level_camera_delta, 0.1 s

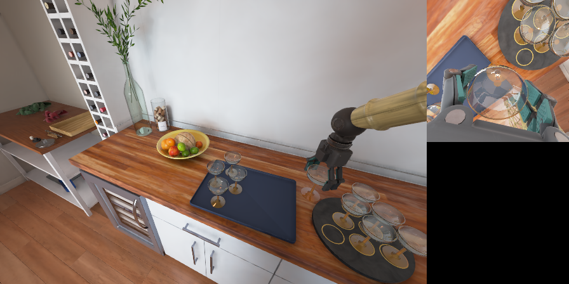R 397 455 440, 0 100 2, 17 2 -99, 88. Base. Camera 695, 0 56 83, 100 0 0

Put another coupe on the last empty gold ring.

R534482462499502500490
